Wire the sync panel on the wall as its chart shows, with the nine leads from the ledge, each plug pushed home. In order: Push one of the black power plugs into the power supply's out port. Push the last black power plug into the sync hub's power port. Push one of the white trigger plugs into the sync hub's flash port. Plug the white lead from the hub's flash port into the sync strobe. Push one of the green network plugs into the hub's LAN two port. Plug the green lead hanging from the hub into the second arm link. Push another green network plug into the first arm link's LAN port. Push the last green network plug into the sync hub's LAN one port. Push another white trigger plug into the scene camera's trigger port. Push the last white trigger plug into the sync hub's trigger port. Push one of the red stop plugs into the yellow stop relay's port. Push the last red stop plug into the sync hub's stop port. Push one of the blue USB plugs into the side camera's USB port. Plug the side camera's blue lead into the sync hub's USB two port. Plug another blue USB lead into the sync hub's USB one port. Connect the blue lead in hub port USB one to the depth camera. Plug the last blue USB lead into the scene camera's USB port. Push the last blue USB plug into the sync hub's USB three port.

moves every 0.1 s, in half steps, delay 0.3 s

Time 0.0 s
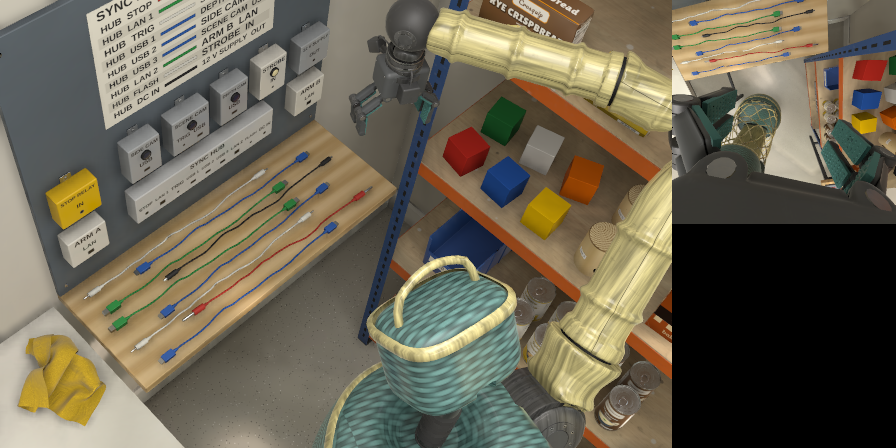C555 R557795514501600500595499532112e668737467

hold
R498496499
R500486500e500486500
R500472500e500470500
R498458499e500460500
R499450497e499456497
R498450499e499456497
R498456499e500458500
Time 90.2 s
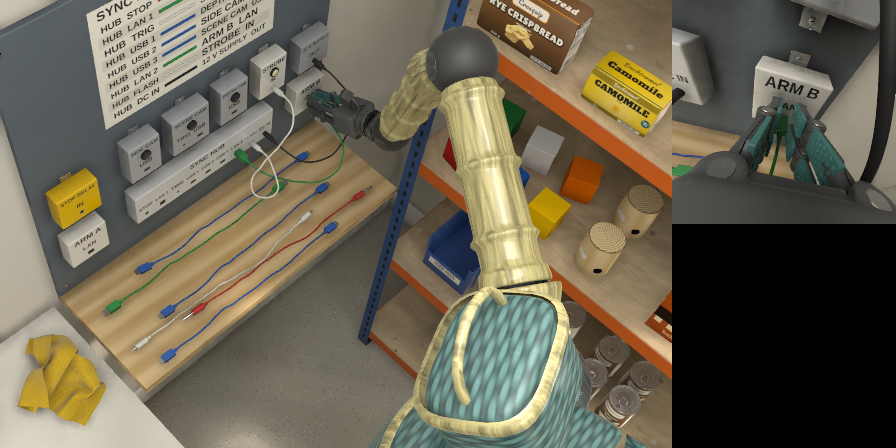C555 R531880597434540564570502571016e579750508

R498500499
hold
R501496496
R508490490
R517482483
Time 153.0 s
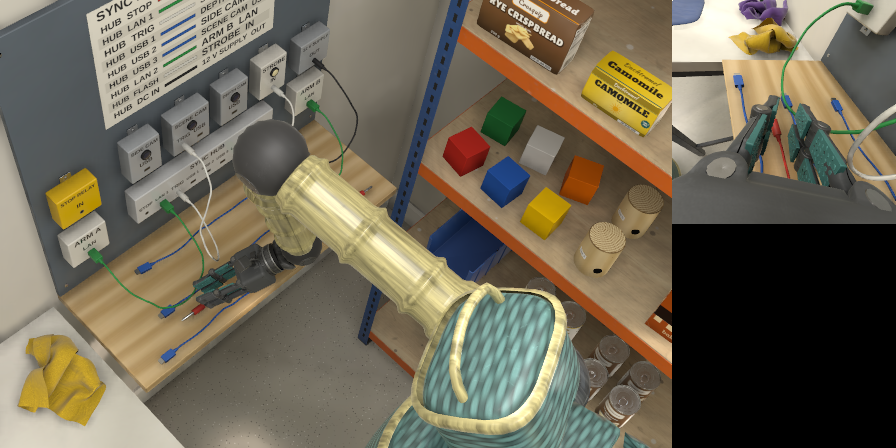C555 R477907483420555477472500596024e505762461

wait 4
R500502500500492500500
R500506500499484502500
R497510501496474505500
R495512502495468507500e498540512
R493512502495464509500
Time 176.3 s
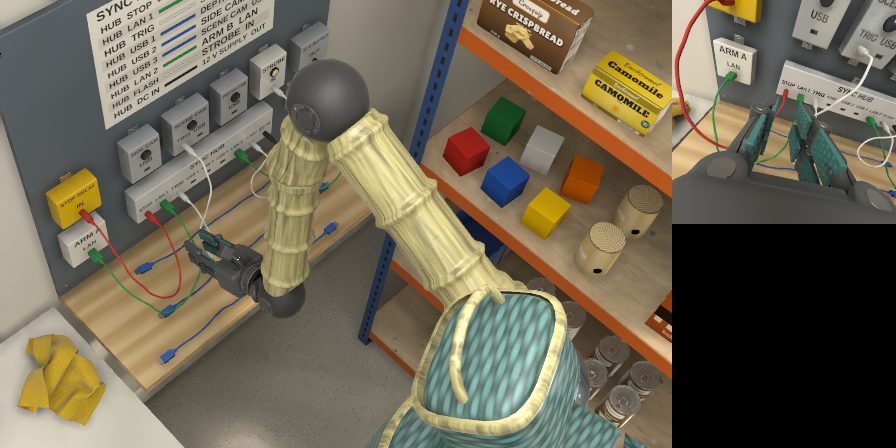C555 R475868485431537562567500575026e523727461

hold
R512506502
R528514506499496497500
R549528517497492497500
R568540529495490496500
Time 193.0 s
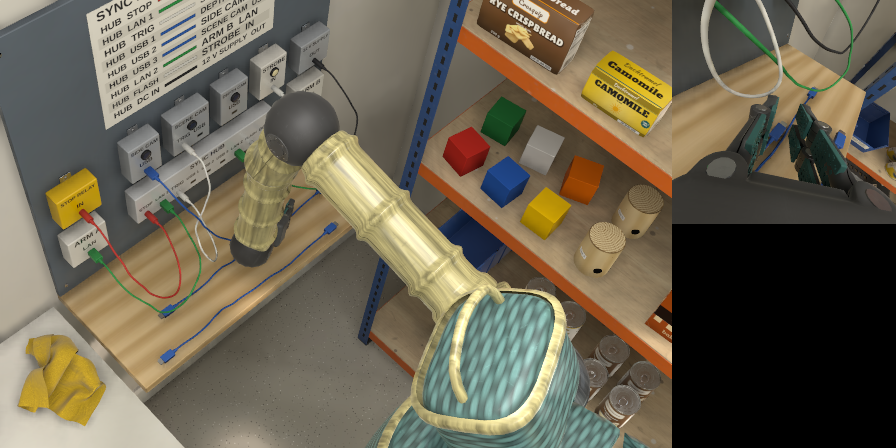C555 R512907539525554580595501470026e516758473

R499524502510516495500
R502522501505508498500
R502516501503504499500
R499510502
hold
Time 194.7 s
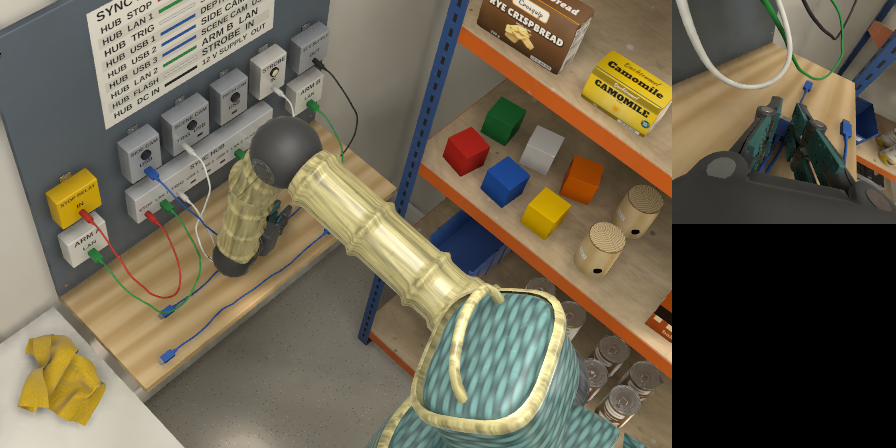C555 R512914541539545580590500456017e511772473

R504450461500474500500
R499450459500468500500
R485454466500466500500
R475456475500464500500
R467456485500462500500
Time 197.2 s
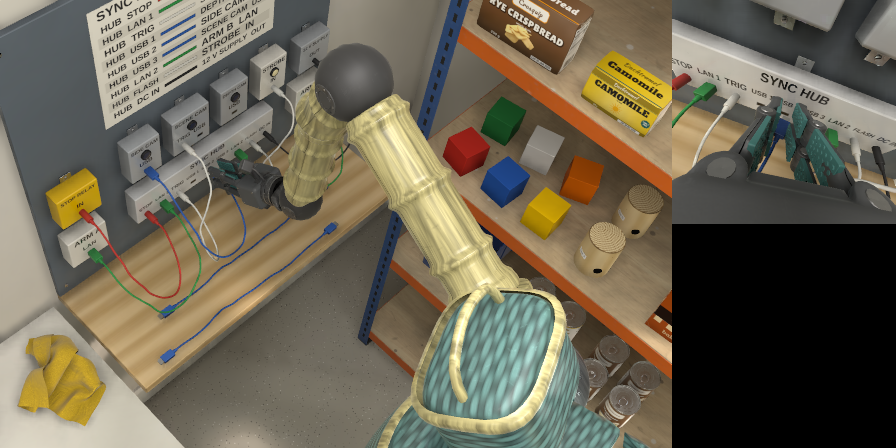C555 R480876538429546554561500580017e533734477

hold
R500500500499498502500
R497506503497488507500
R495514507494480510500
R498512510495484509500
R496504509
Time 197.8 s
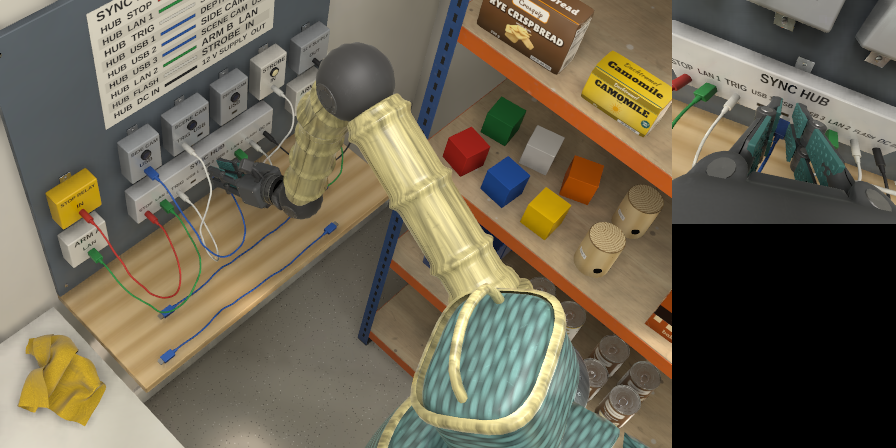C555 R480876538429545553560500580017e534734477

R492498505
R489496502
R488498508
R489500511
R489500511501500503500
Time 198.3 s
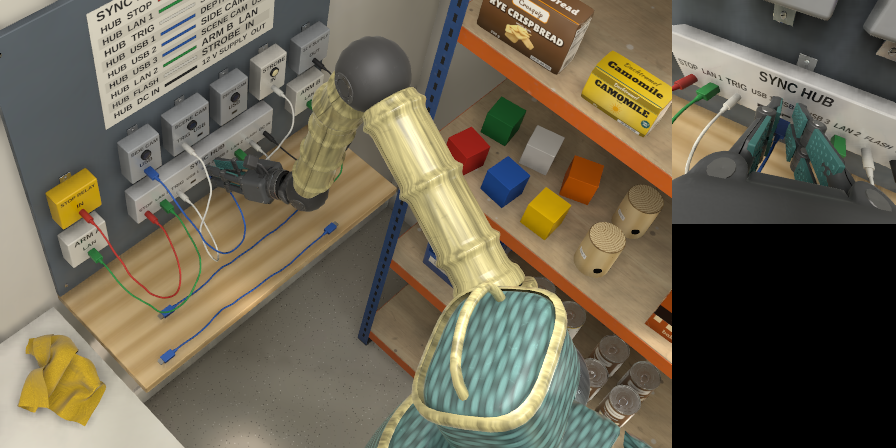C555 R479878540421543544551506586017e541738485

hold
R488500508
hold
R487500510
R483500515
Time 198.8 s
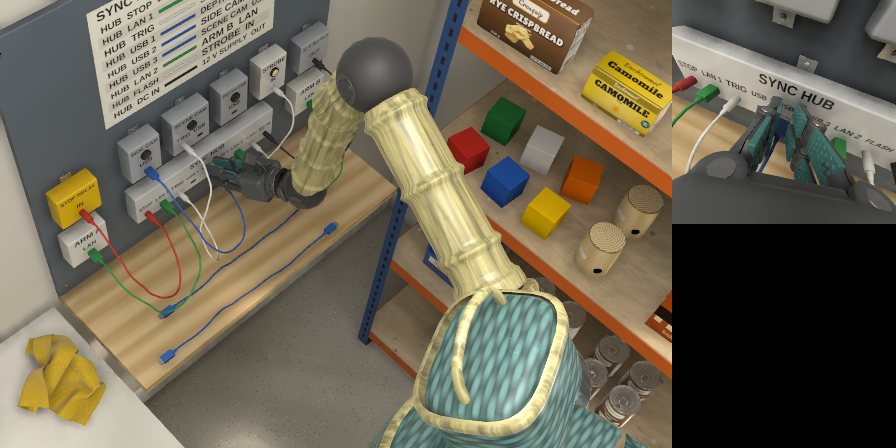C555 R478878541421544544551507586016e541738485

R480500518505500504500
R480502518511500511500
R483502517515502517500e482536508
R482504514512502513500e483532506
R487502510
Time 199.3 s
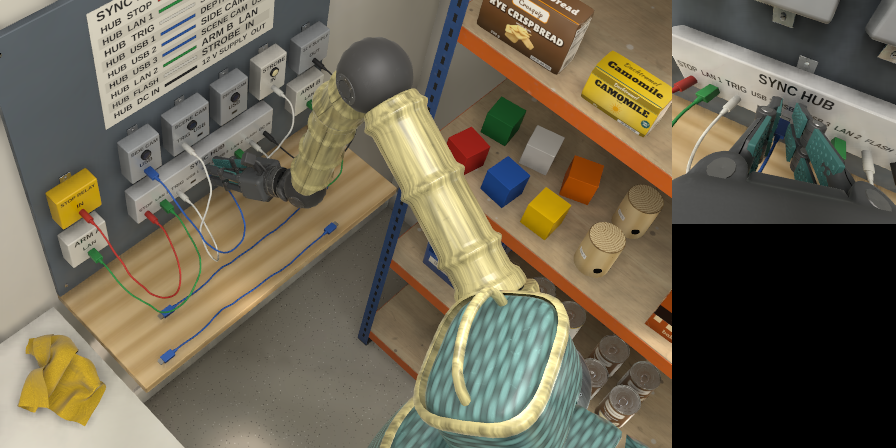C555 R478878541422545544551506586016e541738485

hold
R487500510
hold
R494500504
R497500501501500503513
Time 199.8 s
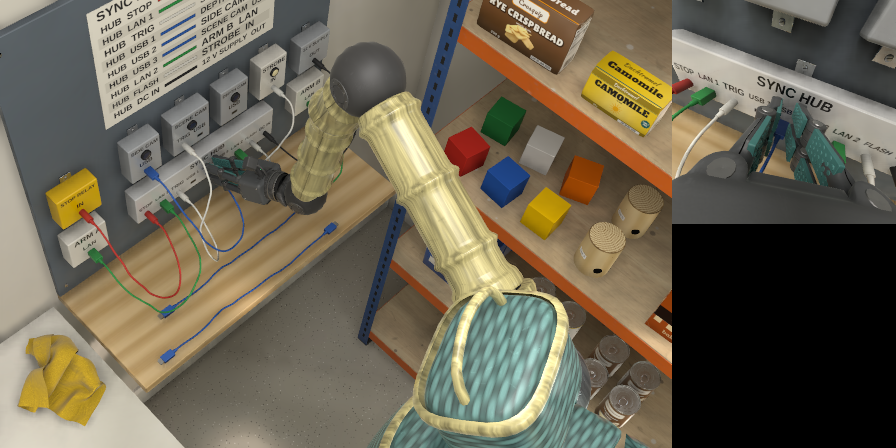C555 R478878542420537546552505586016e539741486

R500500500500500500500
hold
hold
R500498500
R508492495
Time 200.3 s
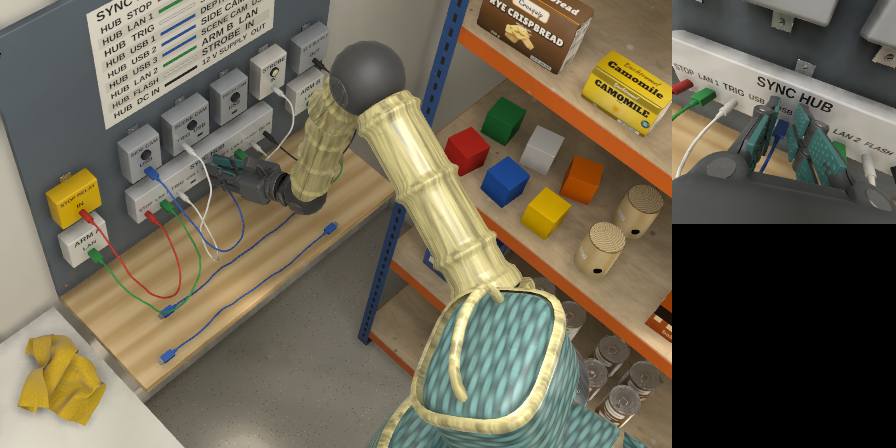C555 R478878542419537546552505585021e539741486

R520482488
R534474473
R549470457
R562472440
R569474433
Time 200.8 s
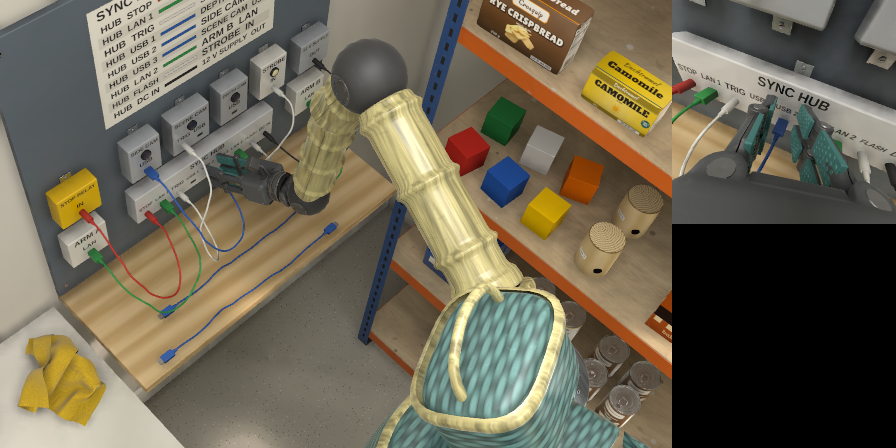C555 R479877541420537547552505585030e541739485

R573476430
R570478431
R557482443
R539488460
R519494479
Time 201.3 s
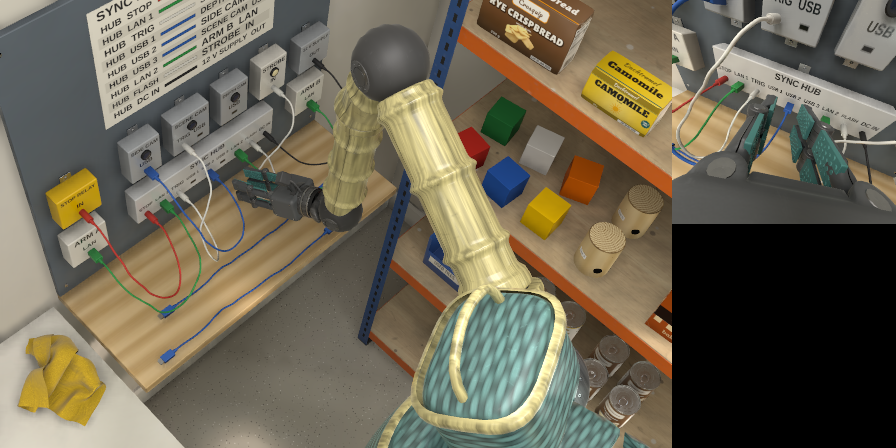C555 R497869525420537547552504585029e547729483

R505500493
hold
hold
R495504485498494499500
R487508467499488497500
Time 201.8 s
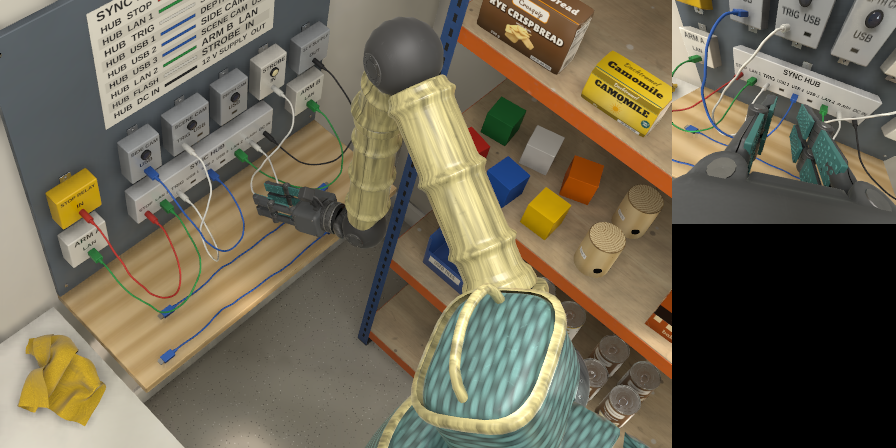C555 R506866516420537547552505585029e550725483

R475518443500480496500e467508485
R466526422500472494496
R460532409501466492500
R459536407501464492500
R456542410500464494500
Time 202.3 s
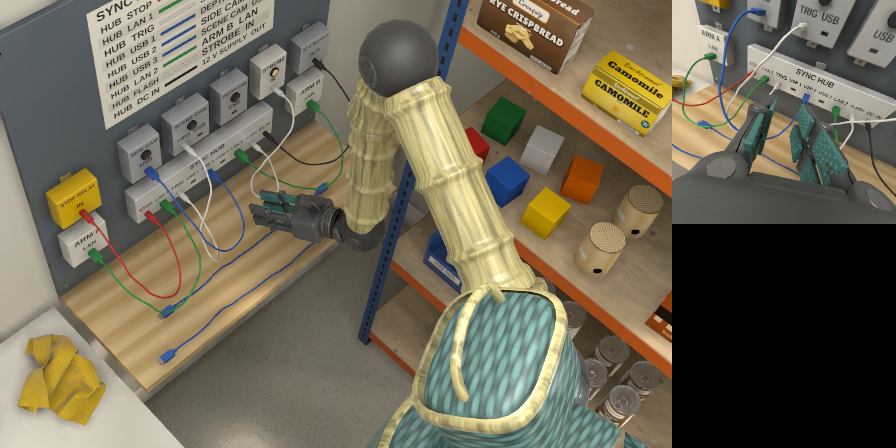C555 R504868512417538541546505588029e547726481

R452546415500462494500
R448550419501464492500
R442554422501466492500
R439558425500468494500e433548468
R440560429502472494500
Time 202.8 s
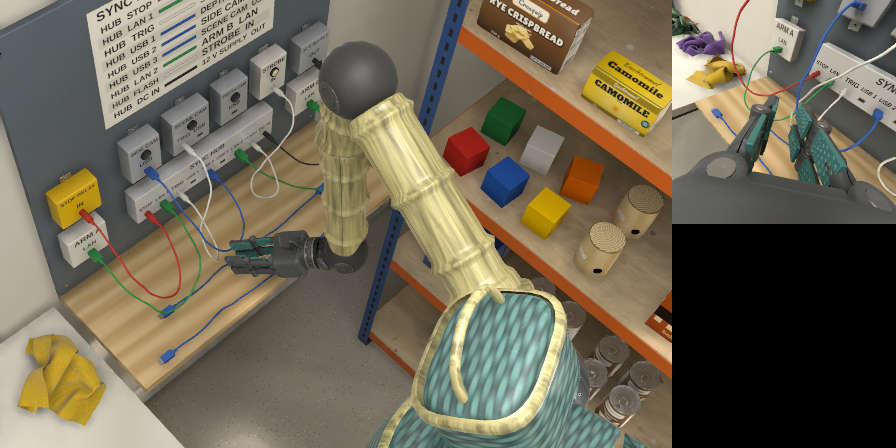C555 R493878488411544515517502598025e533734476

R440560434503476493500
R439560436503478493500
R443556443500480494500
R449550450500484494500
R466534467502488494500
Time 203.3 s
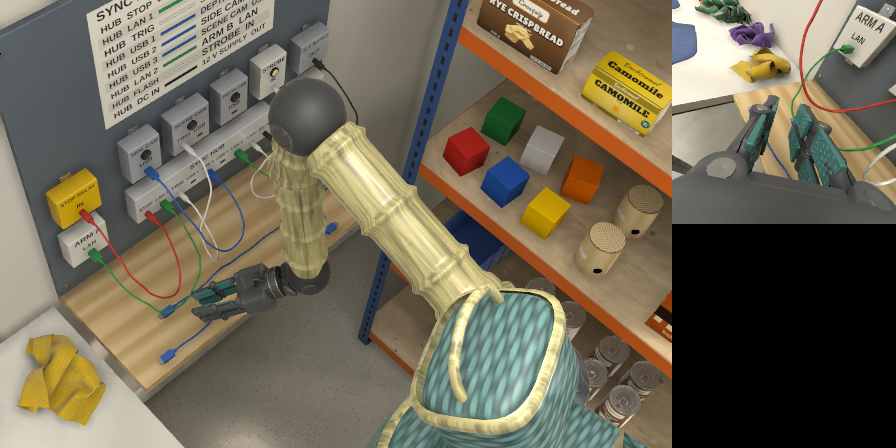C555 R476895466414550488486500599025e516746467

R479518481
R492506493501498498500
R499502497
hold
hold
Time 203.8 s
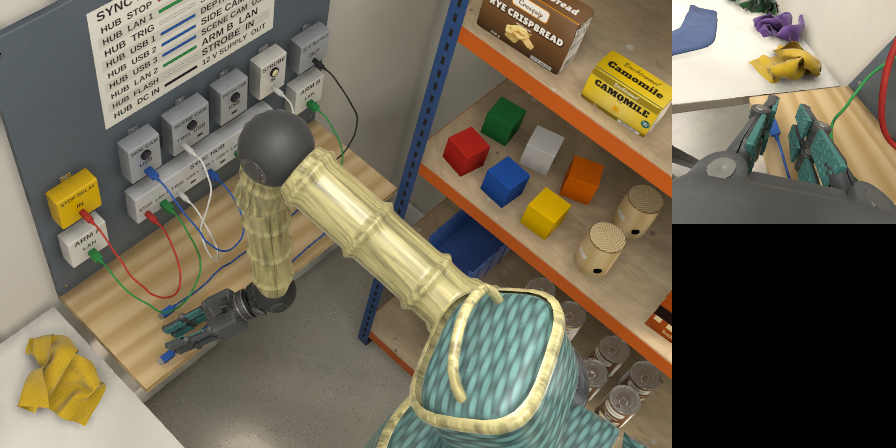C555 R464906455419554478473499596025e507755460

R498502499499494502500
R498504499499486502500
R496508499497478503500
R494510500496470505500
R496512500495466507500
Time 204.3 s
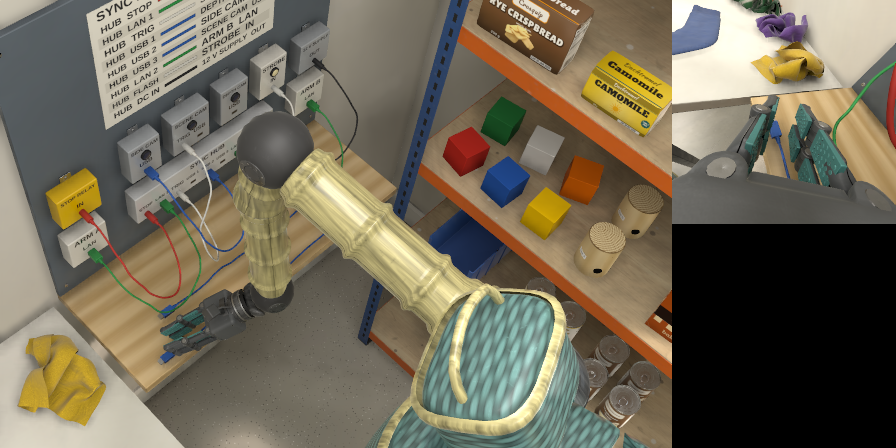C555 R464907454420554475470500595026e506756460

R497510501495466507500
R496510500496468505500
R494510500498468506500
R496514499498472506500
R496514499496478505500
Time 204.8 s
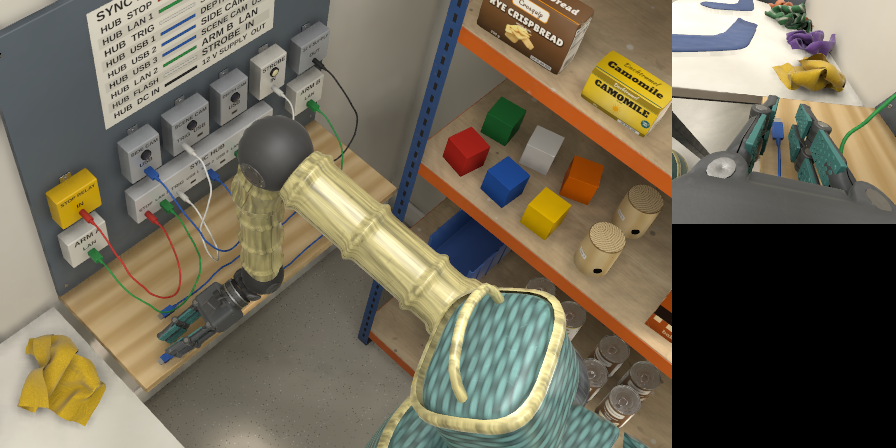C555 R462909454428548451444501583025e507762464

R498518499
R498520499500496500500
R499516497
R499510497
hold
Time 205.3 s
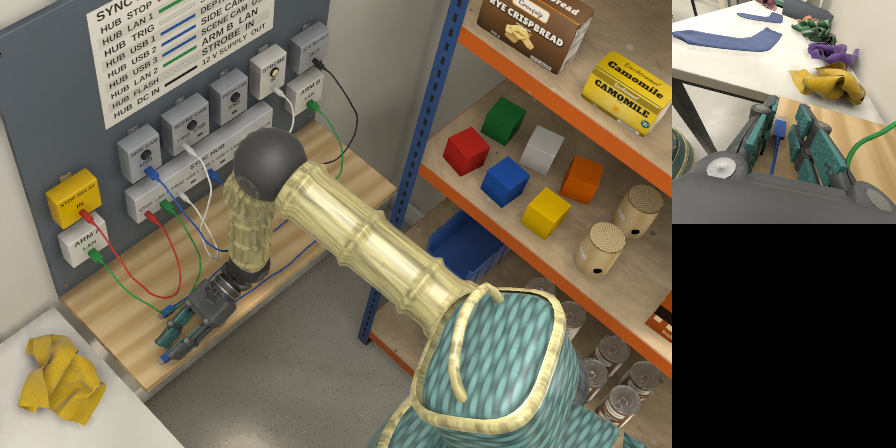C555 R461913454437545437429501571025e505770465

R500506500
R498506499500500500490
R498506499500500500490
R498506499501500498478
hold
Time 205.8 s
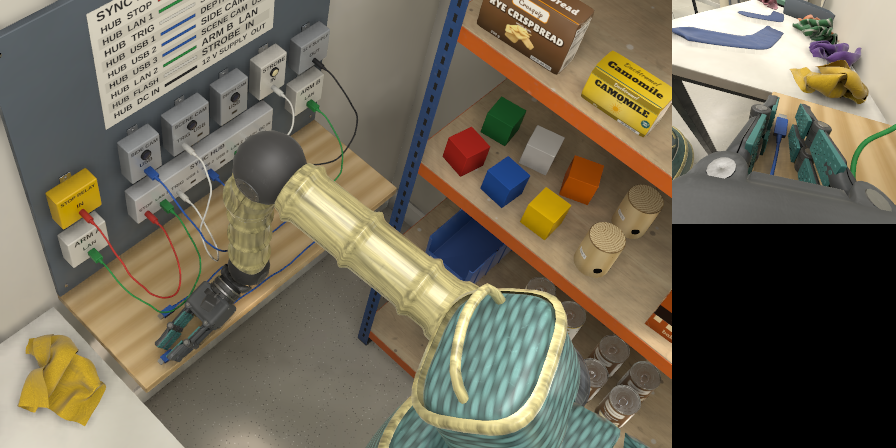C555 R461915454437544436429500570025e505772465

hold
hold
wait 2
R500498500
R502486501501504498500
R510466506500512500500
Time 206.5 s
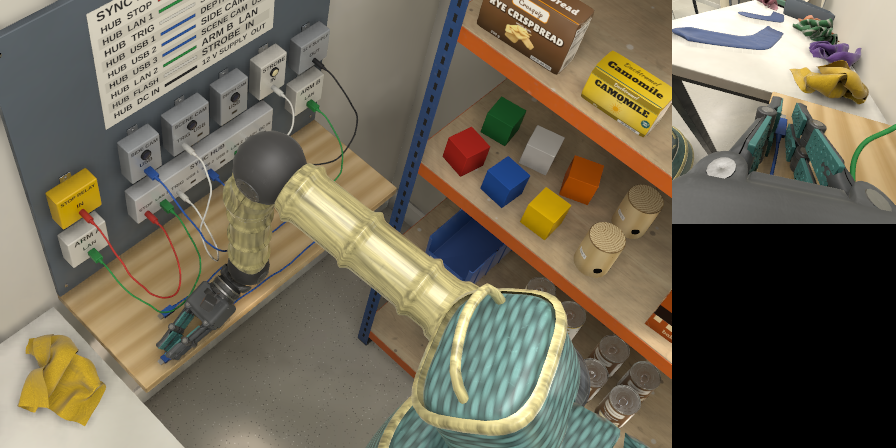C555 R461915454437544436429500570016e505773465

R525446514500518500500
R541434522500526500500
R550430530500534500500
R556430539499536502500e549426523
R559430542499536502500
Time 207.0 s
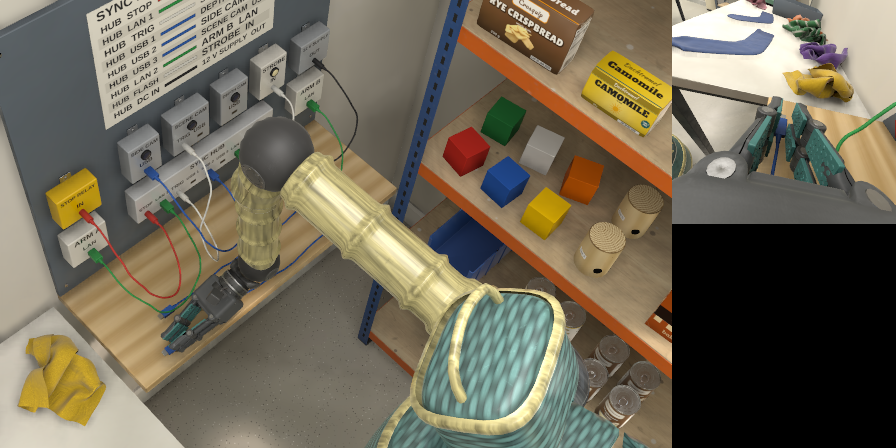C555 R464909456432545442435500576016e507765466

R559430547500538500500
R558432549500536500500
R555436552500536500500
R550440558500538500500
R543448562500538500500
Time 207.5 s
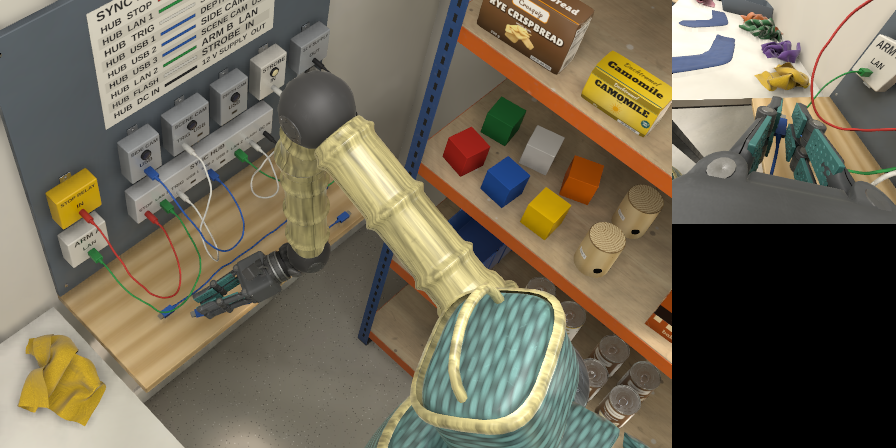C555 R480888468416545471467500594016e521744471

R535454565499536502500
R526464572499538502500e533466502
R515472577500538500500e522474498
R500484577501538498500
R488492579501538498500
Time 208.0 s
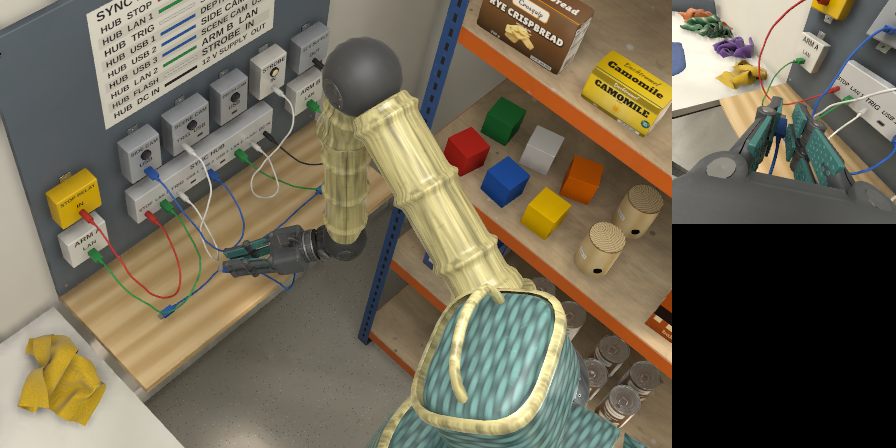C555 R492873485410545501501501600016e536729475

R476502583500538500500
R465508585502538501500
R455516581500538500500
R451520577500538500500
R448520568501534498500
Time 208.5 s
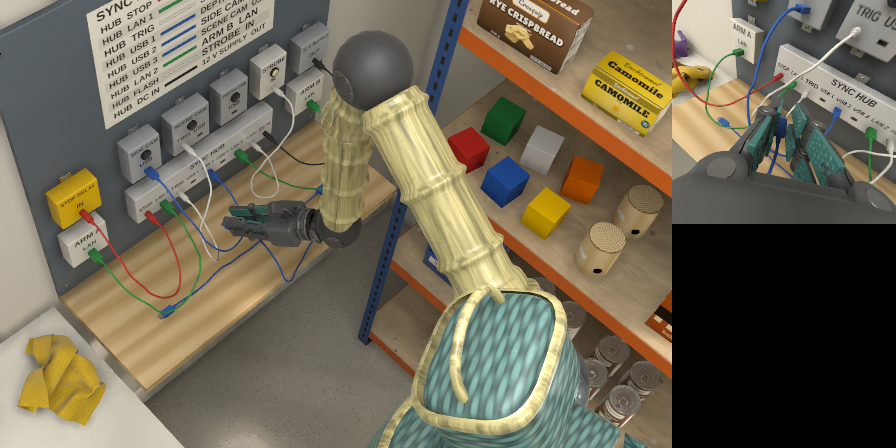C555 R491870504415545528532501595016e539725475

R451520558501530498500
R457516545500526500500
R463512535500520500500
R474508522501514498500
R485504511501508498500
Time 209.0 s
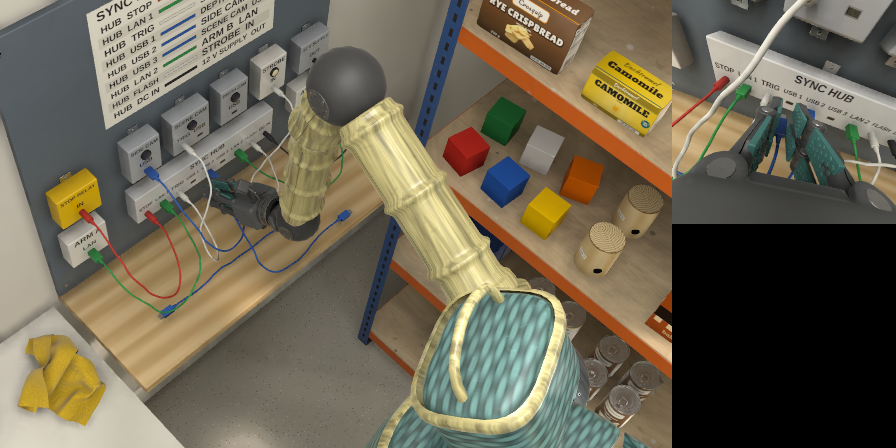C555 R478876526430545555562501579016e530731472

R492502503502504501500
R496500500
R498500499500500500500
hold
hold
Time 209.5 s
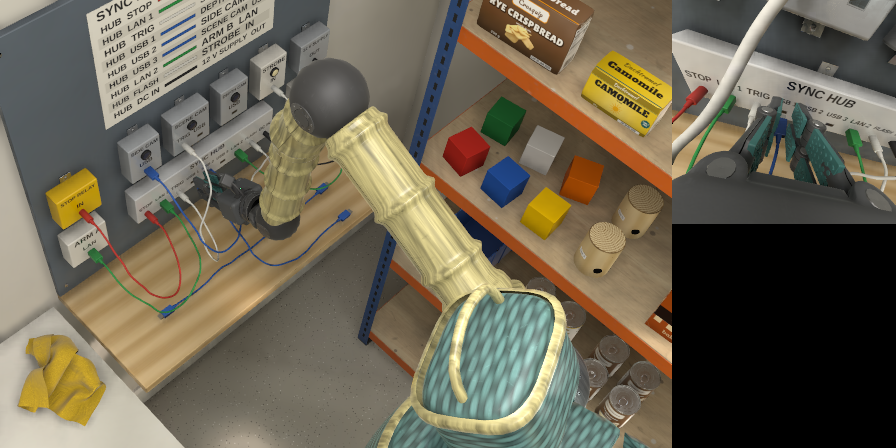C555 R473877530435545562569500572016e525735469

R497506501504504500500
R494510504506508500500
R492510505
R492502505502502501500
R493498508
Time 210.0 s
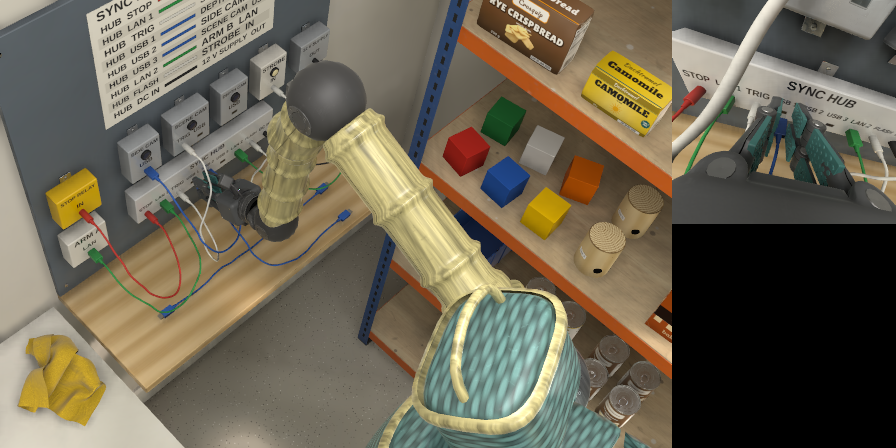C555 R473878531436544563570499571016e523736468

R492498510
R490500509
R488500508502502501500
R490500509
hold
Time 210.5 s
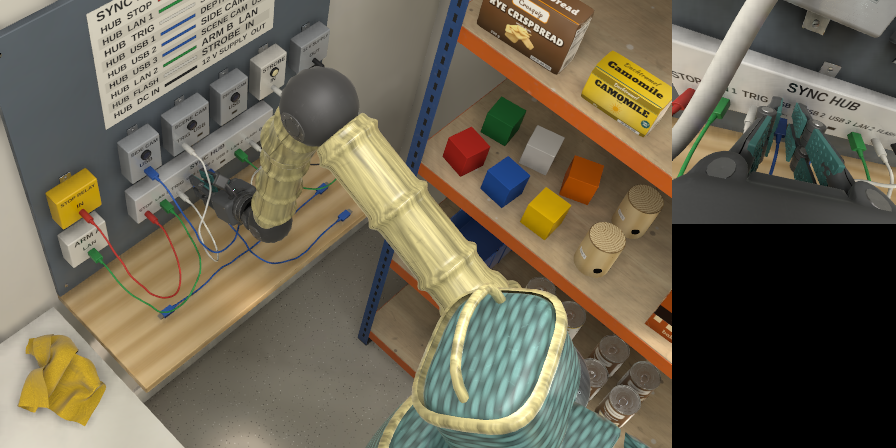C555 R471879532437543565571499570016e521738467

hold
R489500511
R486500514503500503500
R483500517
R485500516
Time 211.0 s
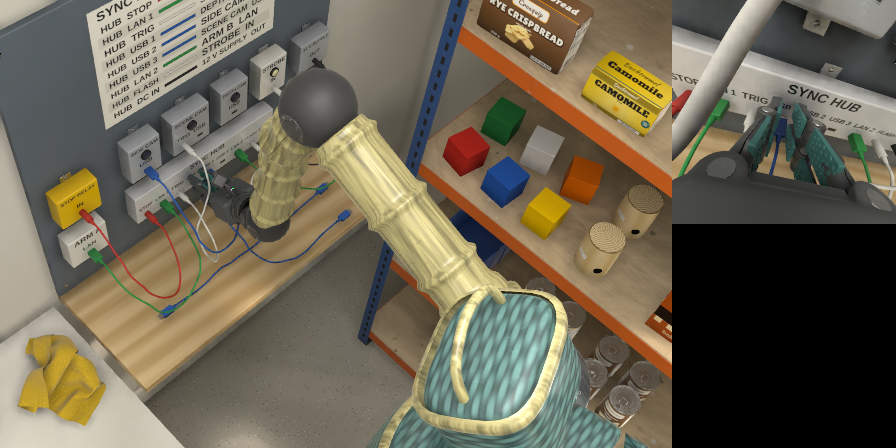C555 R470879533438543565572498569016e520738467

R487500512509500510500e489522502
R489500511516500515500
R489500511515500512500
hold
hold
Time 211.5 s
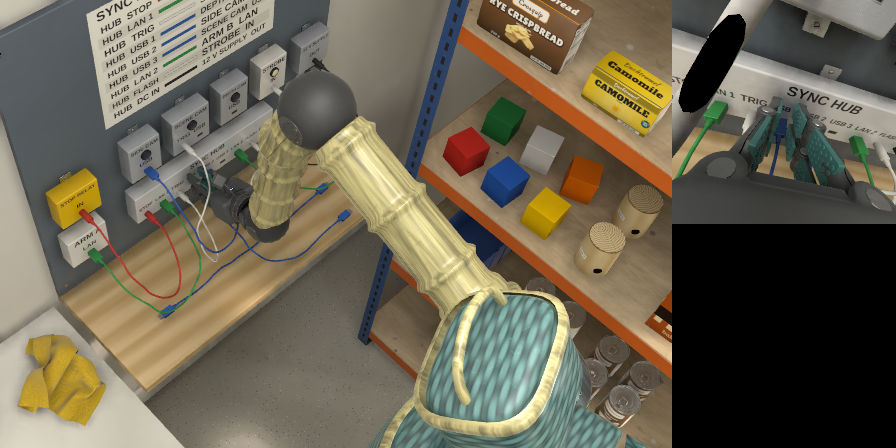C555 R469879534437539566572499569016e520740467

hold
hold
R493498506501500503500
R498500499500500500513
R501500498
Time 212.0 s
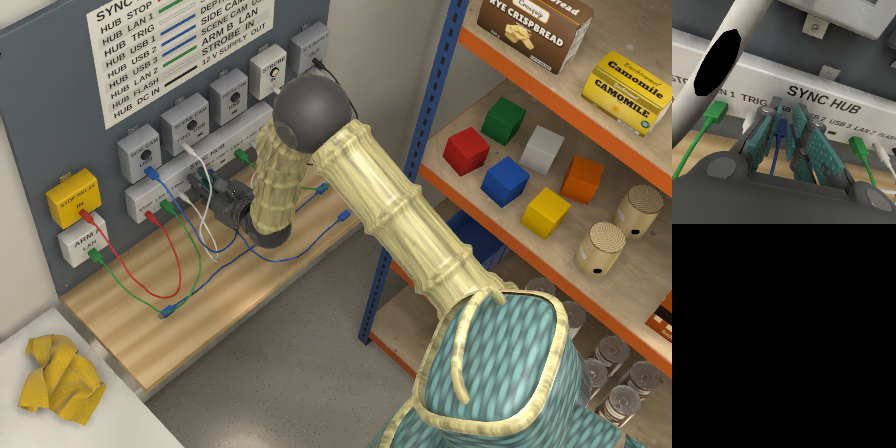C555 R470879533435536567572498570016e519742468

hold
hold
R501498498
R507492492
R515484484
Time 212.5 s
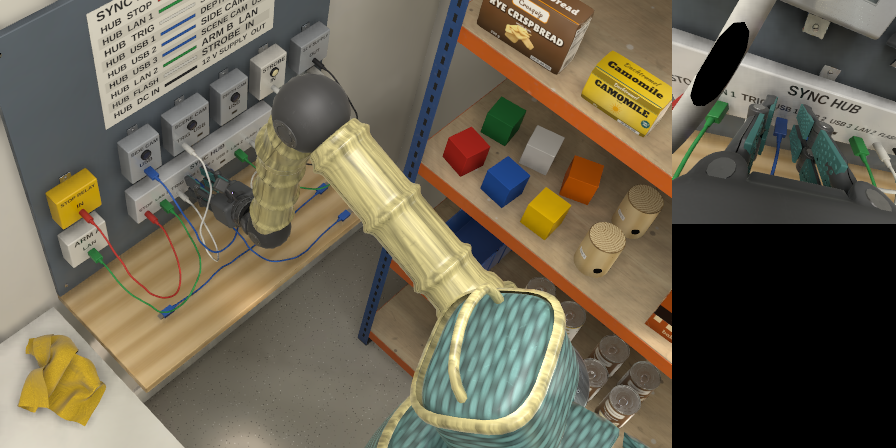C555 R469879533436536567572498570029e519742467

R529474469
R543470455
R557472441
R565476433
R568478430
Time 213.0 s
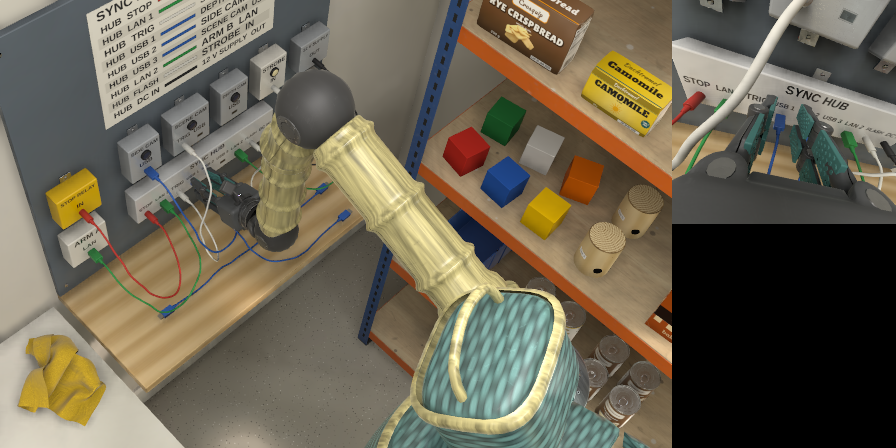C555 R474875528436536567572498570029e520738466

R567480434
R555482446
R539488461
R521496480
hold
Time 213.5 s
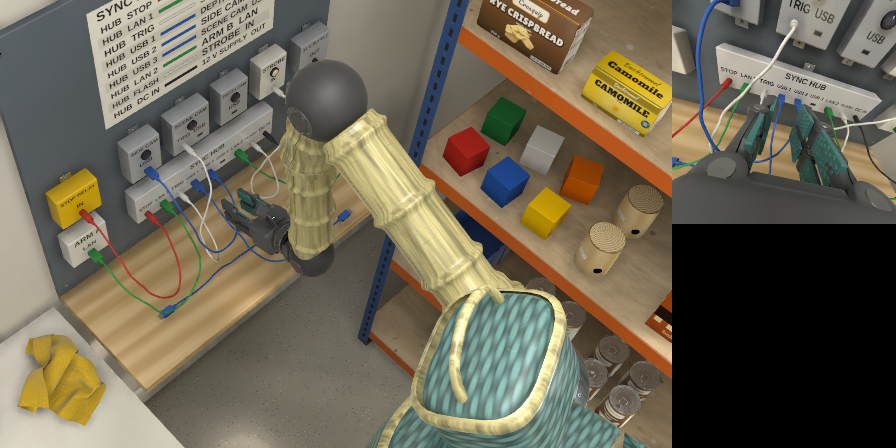C555 R492869511436536567572498570029e523729462

R500500500
hold
R501500498500502500500
R509504504500506500500
R519508512499510497500
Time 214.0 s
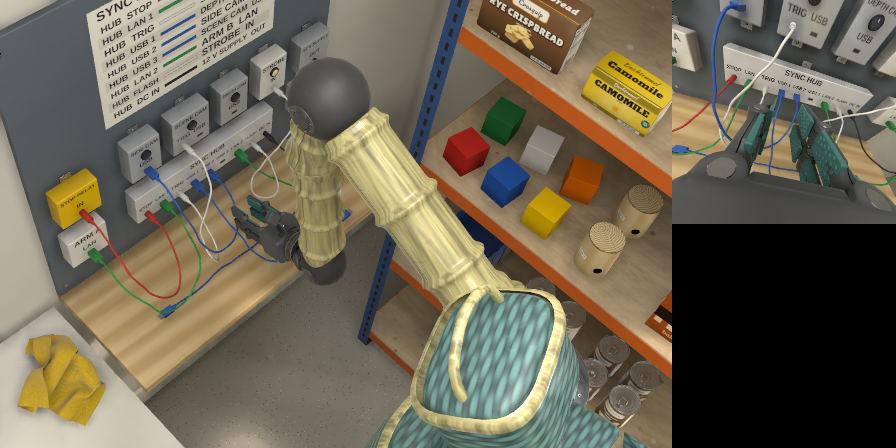C555 R496868508435536567572498570029e524728462

R537518525495520496500
R553528536493530497497
R565538543493534497500
R569542544493536495500
R569542544493538495500
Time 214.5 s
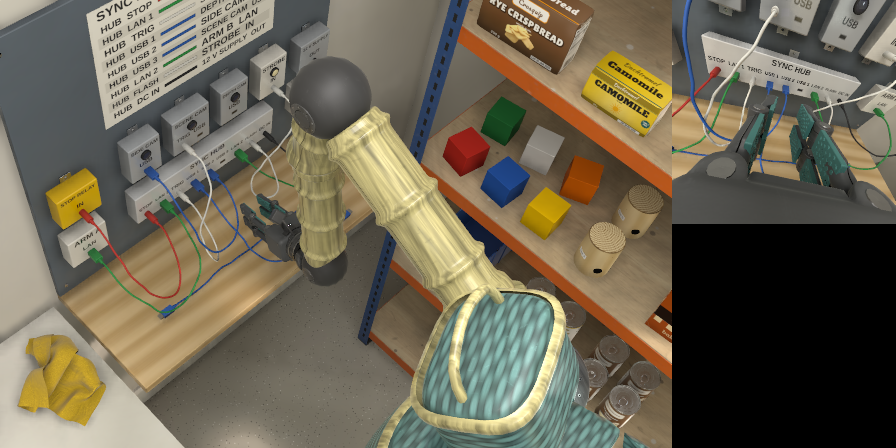C555 R502871512444538574579499561029e524729463

R569544542493538497500
R569546542494538498500
R569550542492538499500
R567552543492538499500
R569552544494538500500
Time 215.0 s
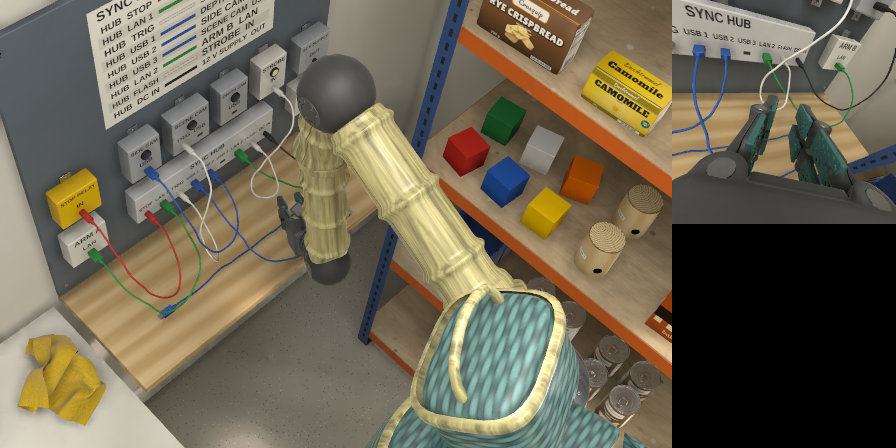C555 R520882523472545585595499532026e527736472

R569556544494538500500
R569556544494536500500
R561552543493534502500
R554546538493532502500
R535532526494522500500
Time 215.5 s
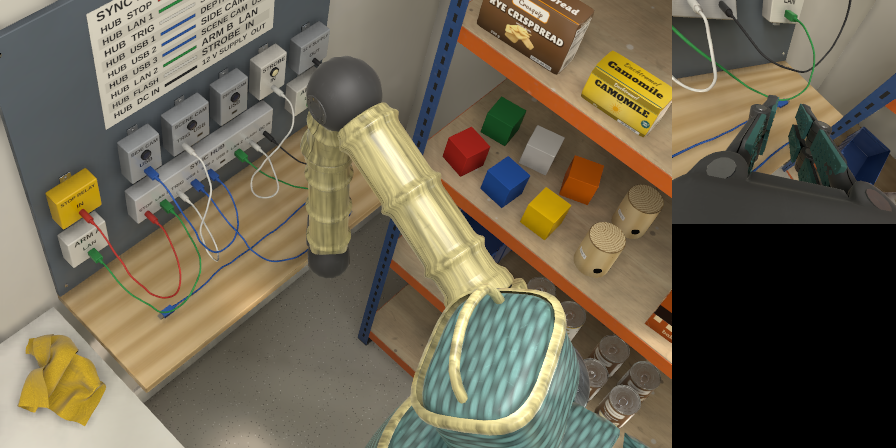C555 R538897536502550586600500497026e531747482

R518518514496514500500
R506506507
hold
hold
R501500498
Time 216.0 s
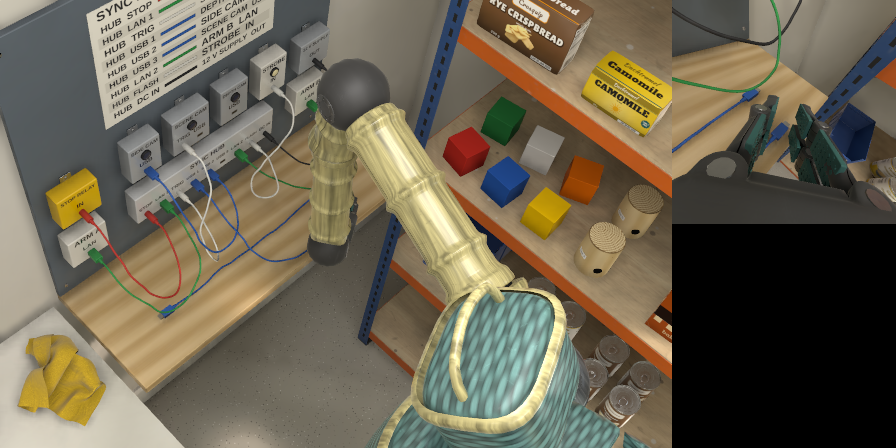C555 R548906543519554582597501477026e536755490

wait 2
R500502500501508498500
R499504502503518497500
R497508501506528496500
R497510501508534497500
R497512501508538497500
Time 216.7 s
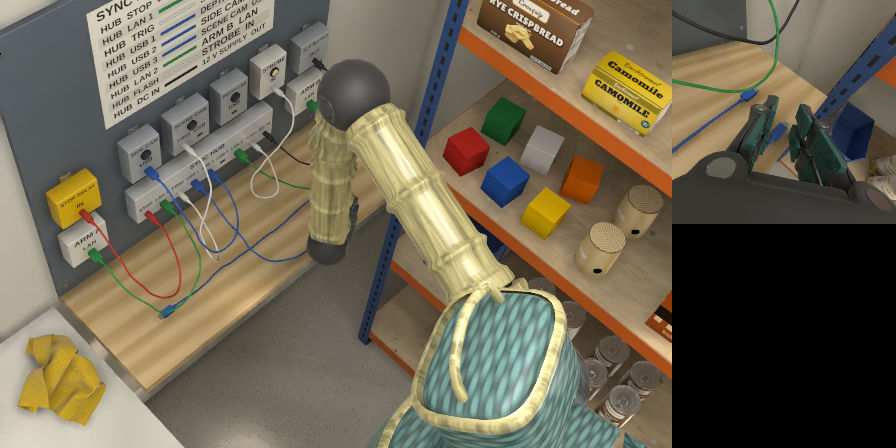C555 R549907544522554581596500474026e535756490

R497512501506538496500
R499512502507536494500
R499512504506530496500
R499518502503520497500
R499520502503510499500
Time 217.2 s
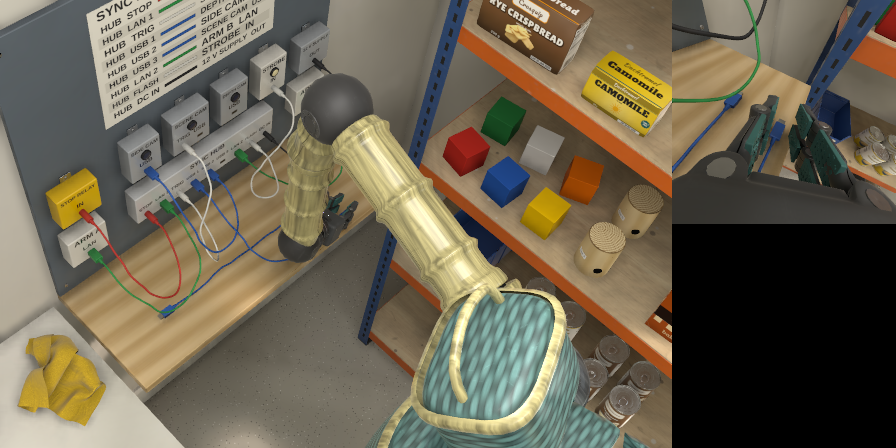C555 R548910544548549573584500446026e530763488

R502520501
R502514501
hold
hold
R501502498500500500490
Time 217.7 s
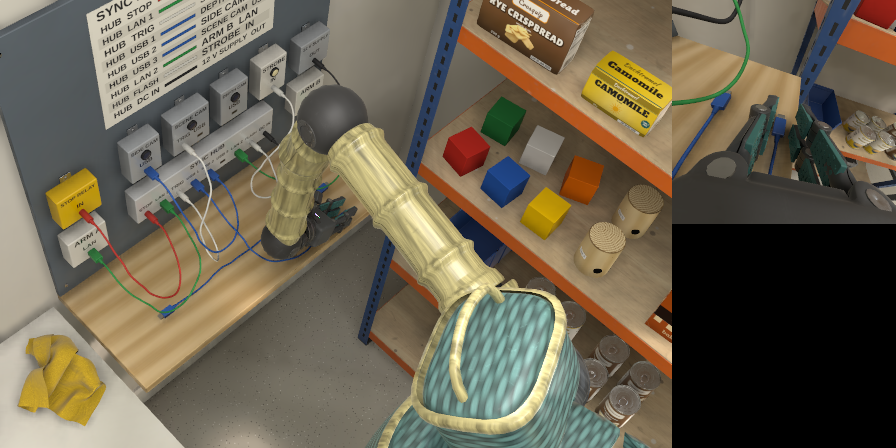C555 R548915545560545566574500433026e529771490

R501502498500500500490
R500502500500500500479
R500502500
hold
hold
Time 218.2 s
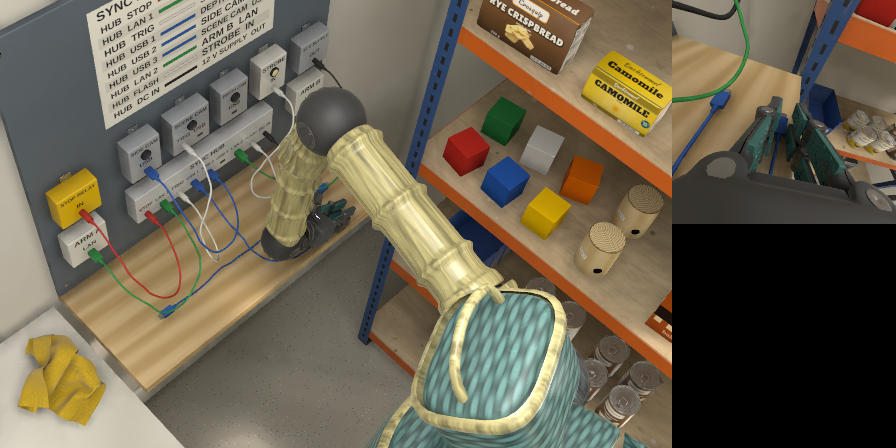C555 R548915545560545566574500433017e529772490

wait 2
R500494500
R498484499497496501500
R493466497500490500500
R486450497500482500500
R476440495500474500500
